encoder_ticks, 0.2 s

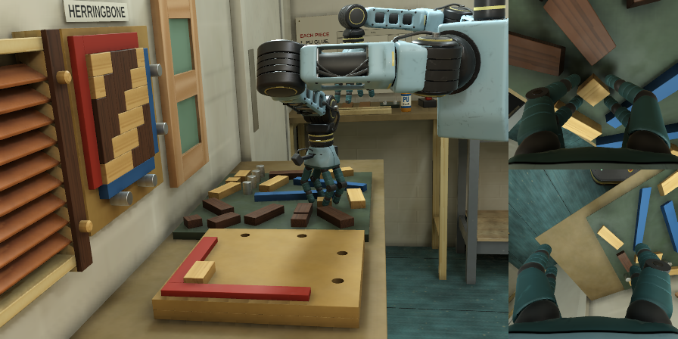R joints 106 45 -94 95 102 -97 -40, 493 -196 248, 0 0 -100, 0 100 0, 112, tips 19 -66 131, 19 66 131, -19 66 131, -19 -66 131. L joints 96 39 -116 115 -95 68 63, 398 124 41, 0 0 -100, 98 -22 -1, 33, tips 19 24 131, 19 -25 131, -19 -24 131, -19 25 131. Torso joints 750. Base. Camera -368 1252 462, 64 -73 -24, -76 -64 -7
3259,2559,983,3126,3211,945,1595,112,19,-66,131,19,66,131,-19,66,131,-19,-66,131,3141,2489,725,3353,966,2819,2767,33,19,24,131,19,-25,131,-19,-24,131,-19,25,131,750,0,0,2048

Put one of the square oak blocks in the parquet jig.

3259,2560,983,3127,3211,945,1595,112,19,-66,131,19,66,131,-19,66,131,-19,-66,131,3136,2489,721,3353,955,2812,2771,27,19,21,130,19,-21,130,-19,-18,129,-19,20,130,750,0,0,2048
